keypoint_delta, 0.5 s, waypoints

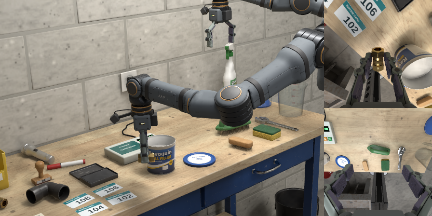R 213 392 1966, 0 100 0, 78 0 63, 106. L -84 638 1482, 1 100 0, -1 0 100, 29. Camera 1643, -1 31 95, 100 5 0

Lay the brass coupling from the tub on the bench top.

R500500500499500500499500500 L495577483499500487499500510
